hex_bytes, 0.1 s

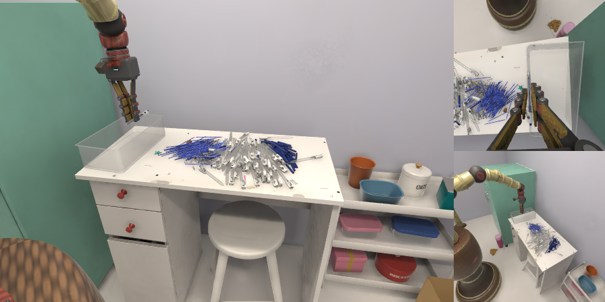R -309 313 840, 6 100 -3, -96 7 27, 8. Camera 1184, -1 47 88, 100 2 0

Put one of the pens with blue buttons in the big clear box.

80089E8E780A802801F53
